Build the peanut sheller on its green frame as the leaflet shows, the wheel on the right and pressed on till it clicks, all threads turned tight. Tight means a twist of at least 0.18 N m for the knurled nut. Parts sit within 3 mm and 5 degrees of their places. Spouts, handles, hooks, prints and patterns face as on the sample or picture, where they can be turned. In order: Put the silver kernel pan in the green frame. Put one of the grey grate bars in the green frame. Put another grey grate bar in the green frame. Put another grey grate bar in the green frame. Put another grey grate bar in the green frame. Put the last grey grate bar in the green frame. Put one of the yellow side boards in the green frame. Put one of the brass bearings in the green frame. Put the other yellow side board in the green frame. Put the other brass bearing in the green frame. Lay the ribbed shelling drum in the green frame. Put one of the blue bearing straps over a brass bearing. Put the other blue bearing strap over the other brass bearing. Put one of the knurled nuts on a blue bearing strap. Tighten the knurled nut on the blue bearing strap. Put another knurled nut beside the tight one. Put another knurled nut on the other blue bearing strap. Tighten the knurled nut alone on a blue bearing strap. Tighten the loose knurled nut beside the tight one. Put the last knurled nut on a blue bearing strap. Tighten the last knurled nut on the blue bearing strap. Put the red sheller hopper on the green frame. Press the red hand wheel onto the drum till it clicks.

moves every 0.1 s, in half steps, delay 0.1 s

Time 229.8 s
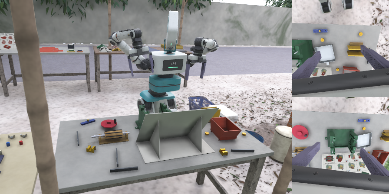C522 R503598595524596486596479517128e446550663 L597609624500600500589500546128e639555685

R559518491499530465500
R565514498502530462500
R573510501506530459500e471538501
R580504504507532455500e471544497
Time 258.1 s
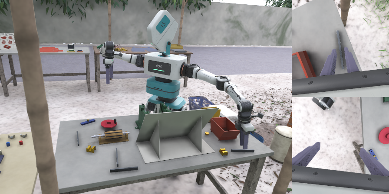C522 R438627638500600500498500400128e418584706 L658678511521598501505500400025e637603584

L498528499
L500514500
hold
L500500500
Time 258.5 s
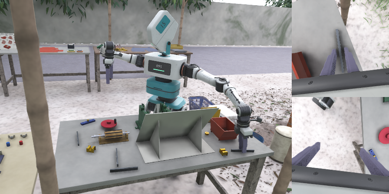C522 R438627638500600500498500400128e418584706 L658683511521598501505500400025e636605584

L500500500500500500475
hold
hold
hold
hold
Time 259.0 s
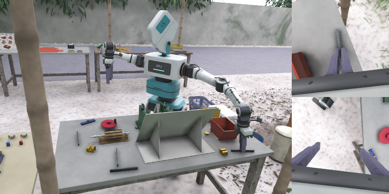C522 R438627638500600500498500400128e418584706 L658683511521598501505500400007e636606584

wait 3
L500484500
L497464501
L487442506497490501500
Re500500500 L477424510495480502500e527464517
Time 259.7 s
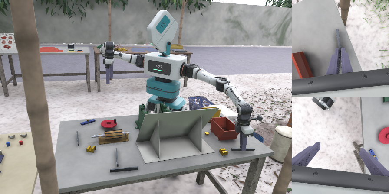C522 R438627638500600500498500400128e418584706 L657679511521598501505500400007e637604584

L465412516492468503500e529462518
L457406522492460503500e525468519
L452404524494458504500e513472512
L452404524493456506500e508476507
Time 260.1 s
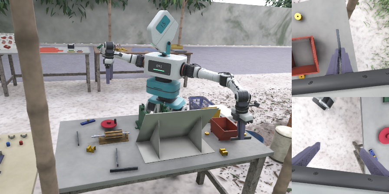C522 R438626638500600500498500400128e418583706 L650661514519598500528495404007e644596589

L452404524493456506500e501472503
L452406524494456504500
L450404523494456504500
L450404523496456505500
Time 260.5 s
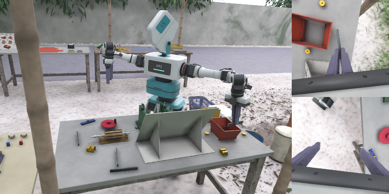C522 R438627638500600500498500400128e418584706 L639639519515599500558491419007e645591590

L448406522495454507500e480458496
L445412523493452506500e483442504
L439428529494446504500e487440512
L433448533495438507500e489450511
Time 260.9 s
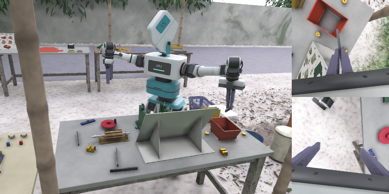C522 R438626638500600500498500400128e418583706 L628619524511599500583491445007e641581590

L429472532494434509500e496474509
L427494531496432509500e500494504
L428506534497432507500e504502501
L428512534497436507500e504504500
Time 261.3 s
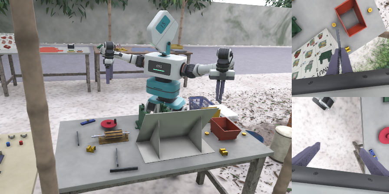C522 R438627638500600500498500400128e418584706 L612612531506600500599494492007e640575592

L436522530499442508500e504506500
L445528523500450506500
L461526517500462504500
L474520511500476504500
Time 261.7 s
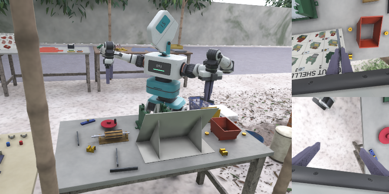C522 R438627638500600500498500400128e418583706 L598616537502600500594498535007e641576592

L487510506500488504500
hold
hold
B500500499
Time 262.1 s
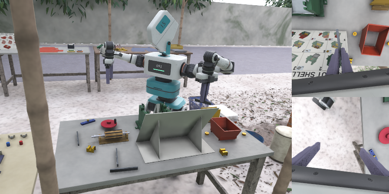C522 R438627638500600500498500400128e418583706 L594619539500600500589500546007e641577592

B500500494
B500500484
B500500472
R499500502 L497498501 B500500462
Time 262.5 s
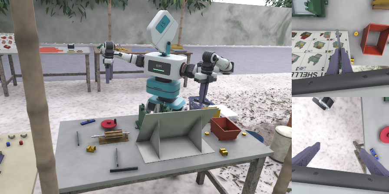C522 R437626640500600500496500400128e419583709 L591619538499600500590500544007e639577590

B500500452
R499500502 L497500501 B500500443
B500500436
B500500431
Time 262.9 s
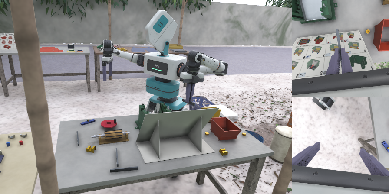C522 R431626658500600500482500402128e422583728 L568619534500600500595500530007e623577578

R499500502 L500498500 B500500427
B500500425
B500500425
B500500426
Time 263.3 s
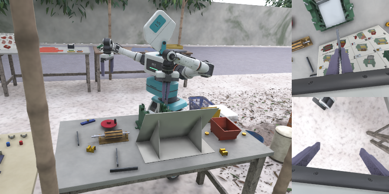C522 R426627686500600500460500408128e434584757 L532619534500600500600500508007e596577565

L500498500 B500500429
B500500434
B500500441
B500500449
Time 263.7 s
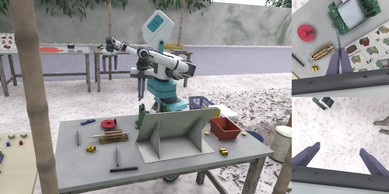C522 R427627714500600500441500419128e451584781 L498619543500600500599500486007e566577558

B500500458
R501500498 L503500499 B500500467
B500500478
B500500490
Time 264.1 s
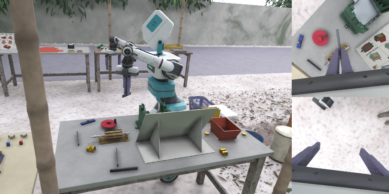C522 R432627731500600500431500428128e464584794 L478619551500600500596500473007e548577558

R499500497 L503498499 B503500499
B509500502
B516500502
B524500501
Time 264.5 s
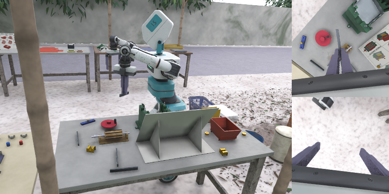C522 R431626732500600500429500429128e464583794 L475619552499600500596501471007e545577557

B532500502
B539500503
B545500504
B550500504
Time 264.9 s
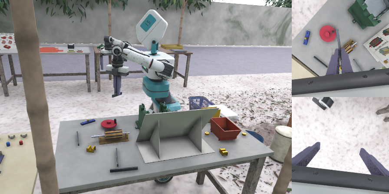C522 R417626727500600500430500429128e450583790 L463619548500600500596500472007e533577554

B555500504
B560500504
L498500499 B563501505
B566501505
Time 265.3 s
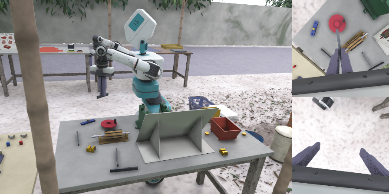C522 R393626719500600500431500428128e425583782 L441619540500600500596500473007e511577547

B568500505
B569500506
B569500506
B568500505
